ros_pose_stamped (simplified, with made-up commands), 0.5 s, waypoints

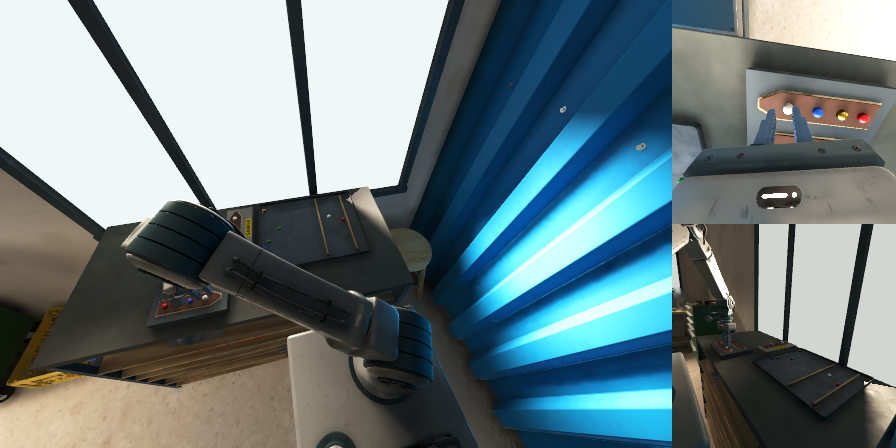R 383 478 67, 0 0 -100, -20 98 0, 23. Base. Camera -2 133 769, 62 -15 -77, -24 -97 0
pose: {position: {x: 0.3835, y: 0.4783, z: 0.0668}, orientation: {x: 0.102, y: -0.995, z: -0.002, w: 0.001}}
gripper: {position: 0.0229}
base: {forward: 0.0000, left: 0.0000, turn_left: 0.000}

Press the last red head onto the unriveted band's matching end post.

pose: {position: {x: 0.4677, y: 0.2983, z: 0.0833}, orientation: {x: 0.323, y: -0.946, z: -0.003, w: -0.013}}
gripper: {position: 0.0259}
